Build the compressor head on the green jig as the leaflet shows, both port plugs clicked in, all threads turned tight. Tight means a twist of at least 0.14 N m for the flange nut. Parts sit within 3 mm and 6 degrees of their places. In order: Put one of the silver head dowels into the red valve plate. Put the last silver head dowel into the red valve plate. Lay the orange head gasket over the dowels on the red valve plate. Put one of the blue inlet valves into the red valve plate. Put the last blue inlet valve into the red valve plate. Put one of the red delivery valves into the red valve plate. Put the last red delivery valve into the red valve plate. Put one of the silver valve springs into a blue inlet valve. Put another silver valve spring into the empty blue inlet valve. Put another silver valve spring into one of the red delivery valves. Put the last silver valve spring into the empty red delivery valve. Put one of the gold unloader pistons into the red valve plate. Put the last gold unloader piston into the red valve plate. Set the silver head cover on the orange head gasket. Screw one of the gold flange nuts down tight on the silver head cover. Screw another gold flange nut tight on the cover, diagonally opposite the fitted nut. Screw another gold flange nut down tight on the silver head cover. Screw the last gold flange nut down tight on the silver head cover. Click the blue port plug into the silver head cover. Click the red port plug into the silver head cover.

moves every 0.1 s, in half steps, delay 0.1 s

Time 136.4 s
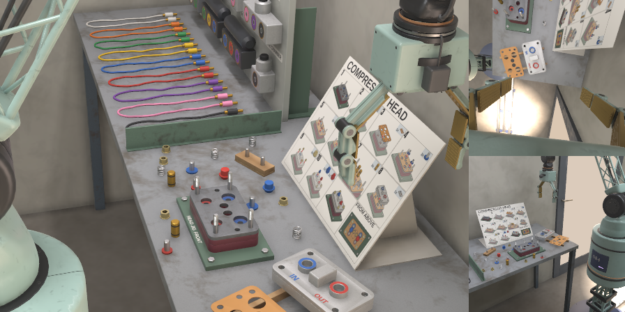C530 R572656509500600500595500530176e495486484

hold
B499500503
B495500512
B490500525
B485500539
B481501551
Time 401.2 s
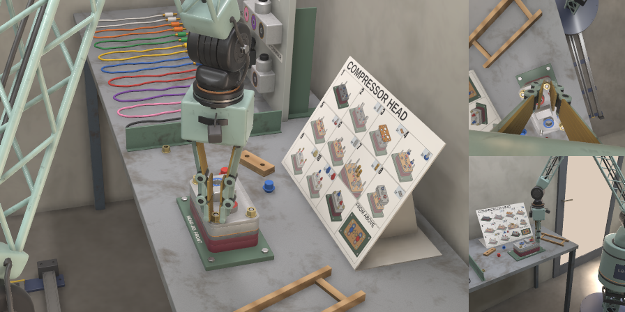C530 R498706554500600500403500523017e467522498

R500500500500478500500
R500500500500450500500
R500500500502430500500
R500500500502420500500
R500500500500416500500
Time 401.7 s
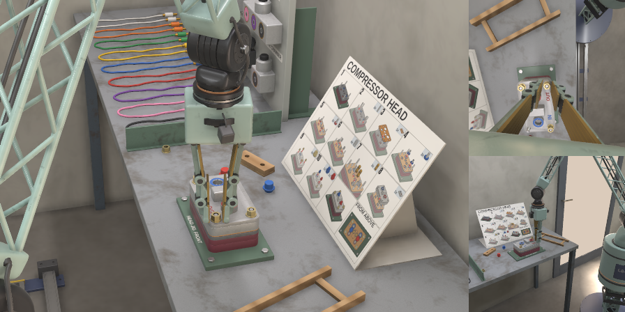C530 R498706554500600501402500478025e468521498

R500500500500414500500
R500500500500416500500
R500500498500416500500
R500500500500414500500
R500500500500414500500
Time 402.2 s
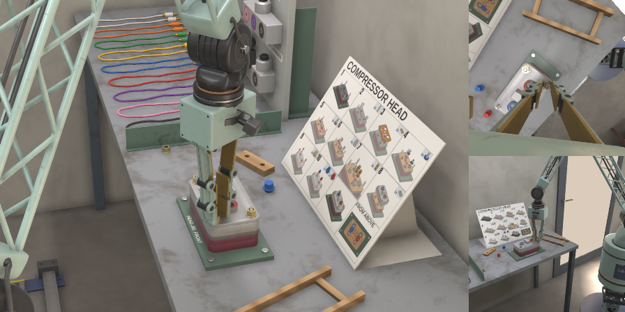C530 R498706554500600500446500416025e468522498

R500500500500416500500
R500500500500416500500
R500500500500416500500
R500500500500416500500
R500500500500414500500
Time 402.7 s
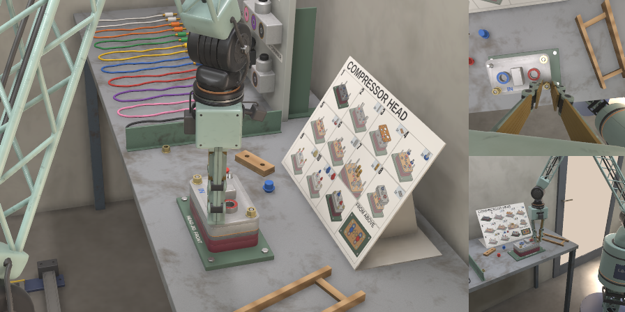C530 R498706554500600500519500402025e468522498

R500500500500414500500
R500500500500416500500
R500500500500416500500
R500500500500414500500
R500500500502414500500
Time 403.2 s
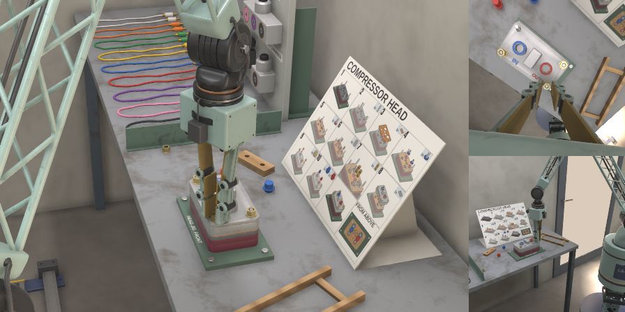C530 R498706554500600500583500444025e467522498

R500500500502416500500
R500500500500416500500
R500500500500414500500
R500500500500414500500
R500498500500416500500
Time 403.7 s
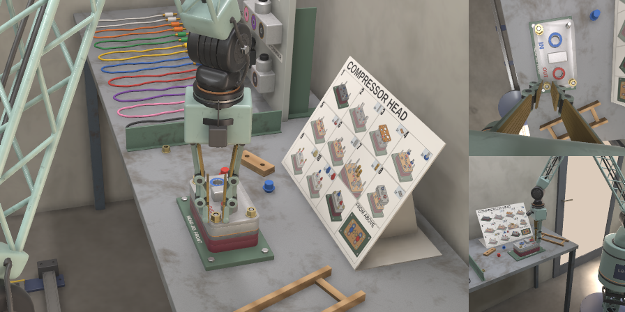C530 R498706554499600500598501518025e468522498

R500500500500416498500
R500500500500416498500
R500500500500416500500
R500500500500416500500
R500500500500414500500
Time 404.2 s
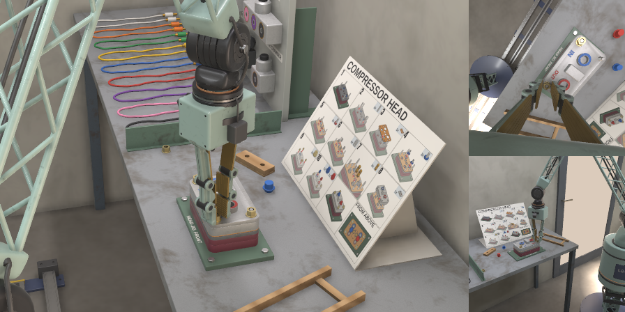C530 R498706554500600500559500581025e467521498

R500500500500414500500
R500500500500416500500
R500500500500416500500
R500500500500426500500
R500500500500444500500
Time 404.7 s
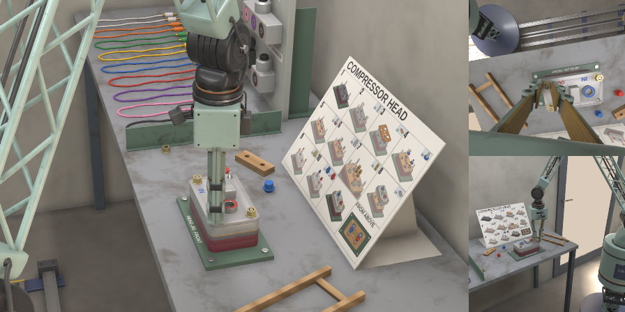C530 R498705554500600500488500599025e467521498

R500500500500470500486
R500500500500496500500
R500500500500524500500
R500500500500550500500
R500500500500570500500
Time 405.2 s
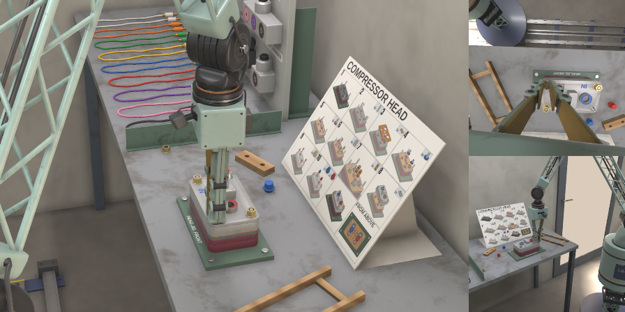C530 R498705554500600500492500600016e467521498

R500500500500580500493
R500500500500582500500
R500500500500582500500
R500500500500582500500
R500500500500584500500
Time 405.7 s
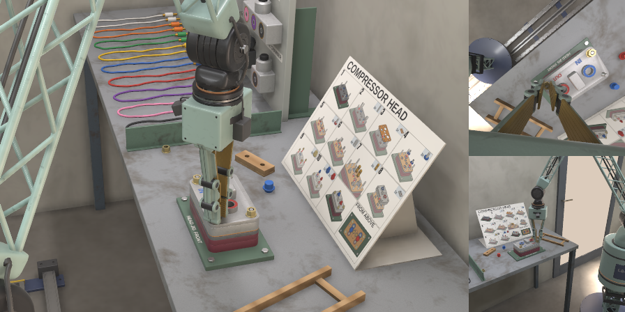C530 R498706554500600500561500579016e467521498

R500500500500584500500
R500500500500582500500
R500500500500582500500
R500500500500582500500
R500500500500584500500
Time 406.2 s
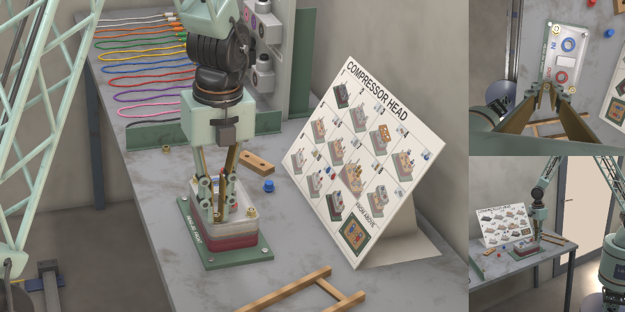C530 R498706554500600500599500516016e467522498

R500500500500584500500
R500500500500582500500
R500500500500582500500
R500500500500584500500
R500500500500584500500
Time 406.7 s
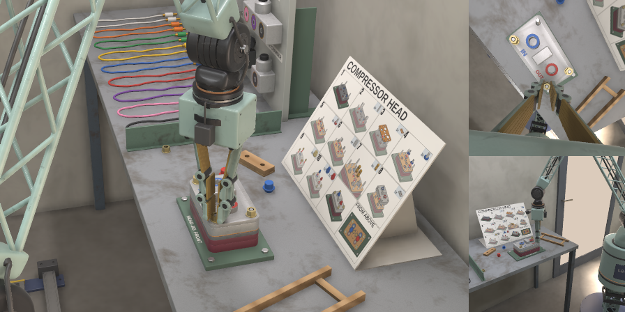C530 R498706554500600500583500444016e467522498

R500500500500582500500
R500500500500582500500
R500500500500582500500
R500500500500584500500
R500500500500584500500
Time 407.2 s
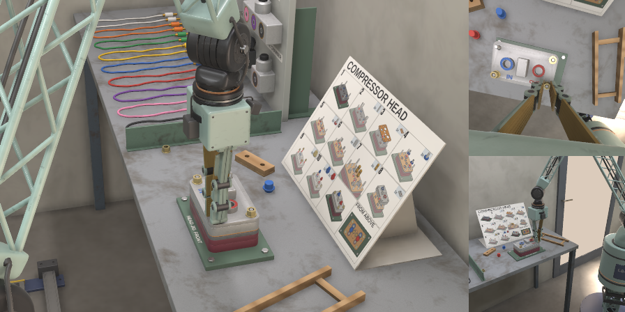C530 R498706554500600500522500402016e467522498

R500500500500582500500
R500500500500582500500
R500500500500584500500
R500500500500584500500
R500500500500570500500
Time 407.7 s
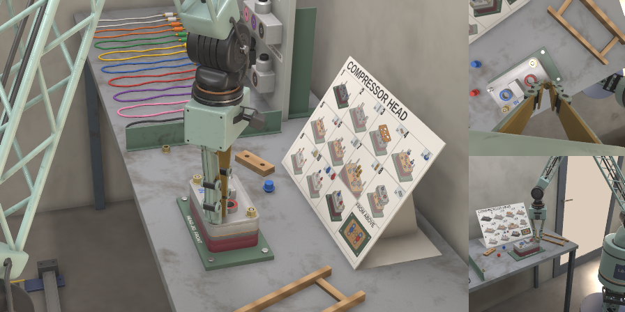C530 R498706554500600500449500414016e467522498

R500500500500538500500
R500500500500512500500
hold
hold
R500500500500534500500
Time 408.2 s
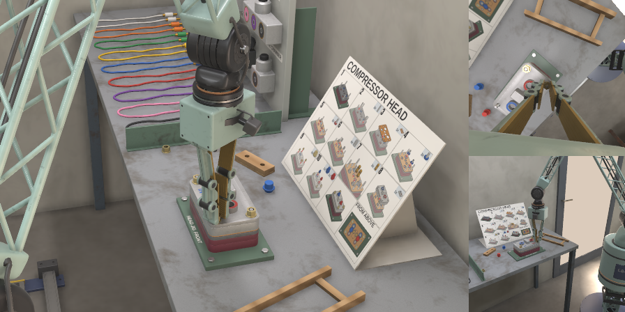C530 R498706554500600500435500424016e467522498

R500500500500568500500
R500500500500584500500
R500500500500584500500
R500500500500586500500
R500500500500586500500
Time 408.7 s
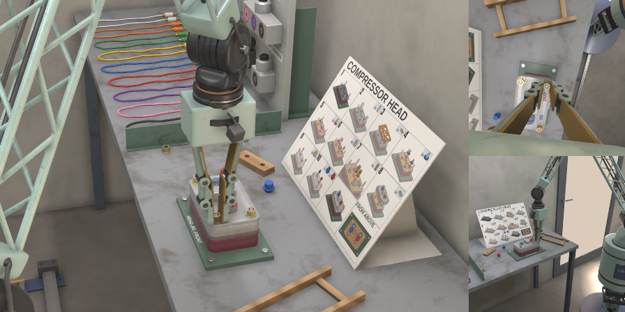C530 R498706554500600500401500484016e467522498

R500500500500586500500
R500500500500568500500
R500500500500536500500
hold
hold
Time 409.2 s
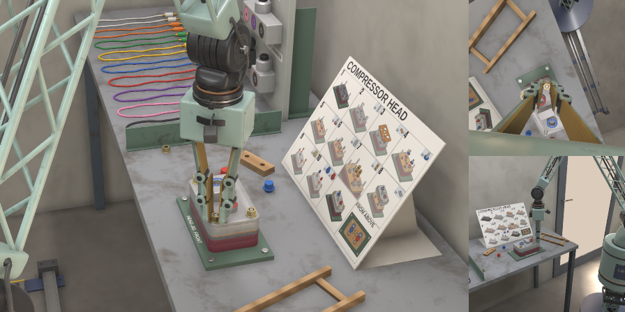C530 R498706554500600500404500529018e467522498

R500500500500502500510
R500500500500502500507
hold
hold
R500498500
R500484500
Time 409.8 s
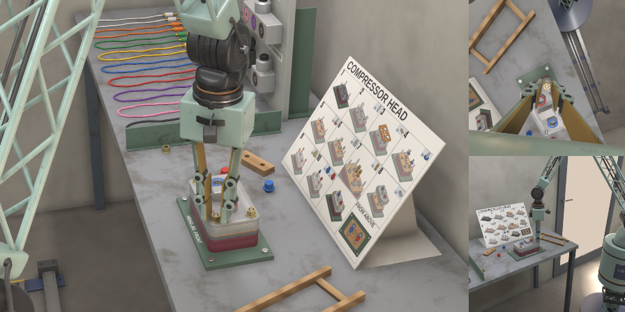C530 R498706554500600500404500529025e467522498

R500466502500496500512
R496446514500478500500
R490440531500456500500
R483450554500436500500
R477468570500422500500
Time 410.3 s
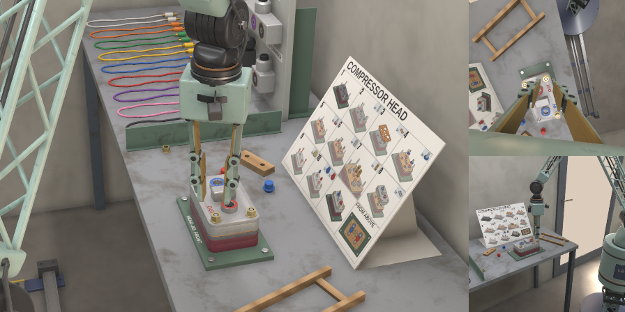C530 R496693560500600501400500502037e462517493

R475486582498416500500
R473496583500416500500
R473502583502416502500
R473506581502416502500
R475510584502416500500
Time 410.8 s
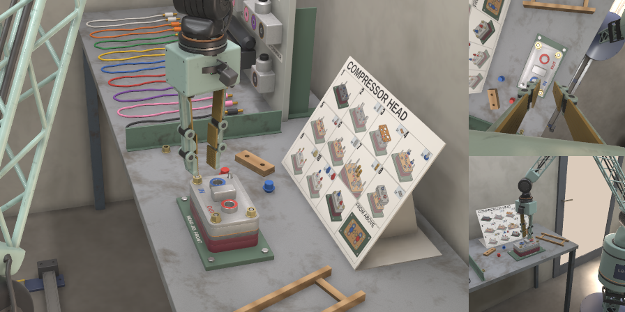C530 R489692581500600499426499433037e458523504

R473512585502416500500
R473512583504416502500
R473514581504416502500
R475516582504416501500
R473518583504416501500
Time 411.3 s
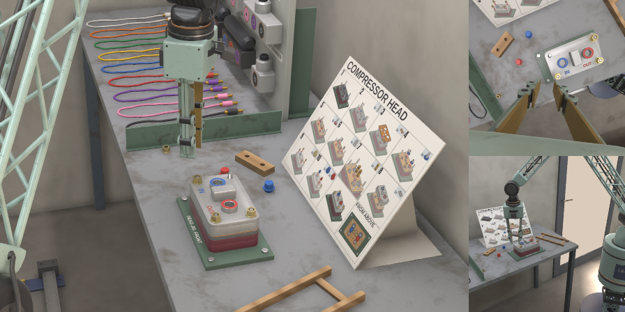C530 R482695602500600499494499400037e455533519

R475520582504418501500
R475520582504418501500
R473522581504416501500
R476522580504416501500
R475522582504416501500
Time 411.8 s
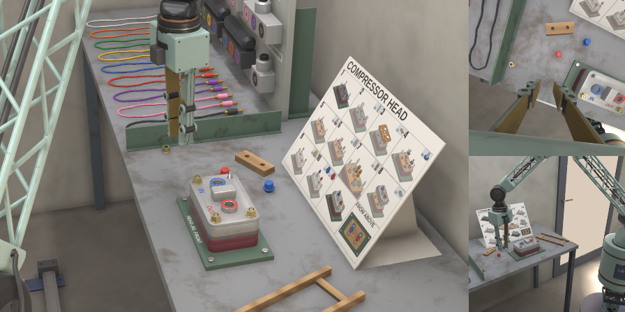C530 R476700623500600499564499423037e452545532

R475524582504416501500
R475526582504416501500
R474528577504418501500
R476532578504418501500
R476536574504420501500
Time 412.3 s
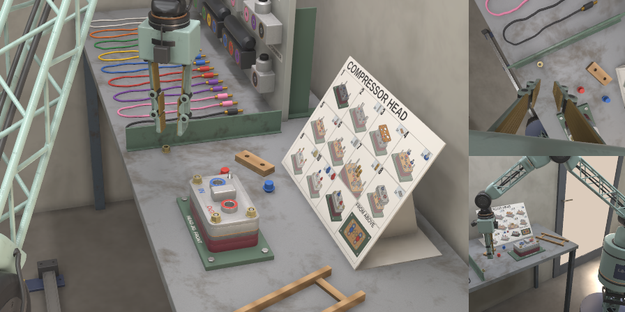C530 R469706644500600499599500489037e449560546

R480540562504434501500
R486540547504452501500
R494534528504474501500
R499526510
R500510500
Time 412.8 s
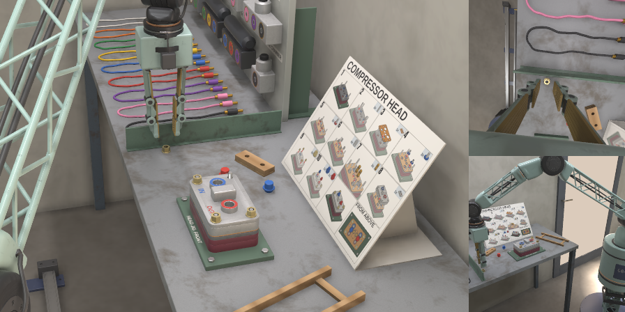C530 R466715654500600499596500526037e448572554

R500504498
hold
R500500500
hold
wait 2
R500510500
